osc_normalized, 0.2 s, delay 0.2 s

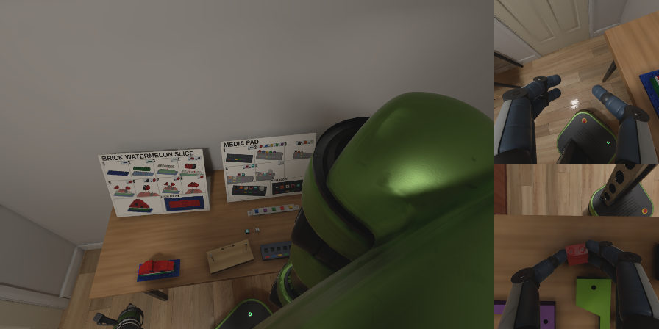R 57 -528 881, -32 22 -92, 49 87 4, 26, tips 0 -21 144, 12 21 146, -12 23 146. L 363 227 986, 37 49 -79, 56 -80 -24, 46, tips 0 32 145, 12 -31 147, -12 -31 147. Base. Camera 86 -51 1814, 45 -42 -79, -68 -74 0

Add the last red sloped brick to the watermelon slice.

[0.125, 0.058, 0.172, -0.037, -0.122, -0.111, 0.82, 0.000, 0.000, 0.000, 0.000, 0.000, 0.000, 0.000, 0.000, 0.000, 0.000, 0.000, 0.000, 0.000, 0.000, 0.000, 0.26, 0.000, 0.000, 0.000, 0.000, 0.000, 0.000, 0.000, 0.000, 0.000, 0.000, 0.000, 0.000]
